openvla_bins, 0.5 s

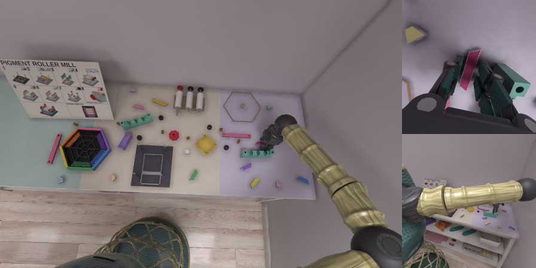R 329 45 1041, -5 35 93, -14 92 -36, 32. Base. Camera 1000, 5 -35 -93

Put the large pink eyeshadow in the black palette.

128 129 130 128 128 128 28 128 128 128
